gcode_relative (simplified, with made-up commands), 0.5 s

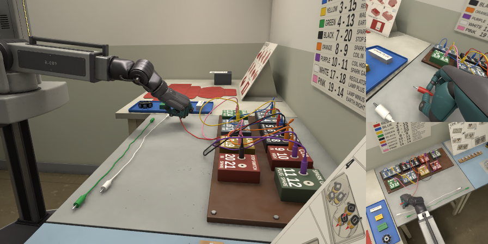R 656 85 20, -3 38 -93, 100 7 0, 0, tips 19 37 104, 19 59 104, 7 32 73, -8 29 67, -17 31 59. Base. Camera 867 -878 314, -20 93 -30, 98 20 -2

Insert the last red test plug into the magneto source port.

G91 G1 X56.2 Y20.4 Z17.3 A-15.2 B-3.9 C4.2 S0.0
M100 (ring) 0.2 1.4 -1.6
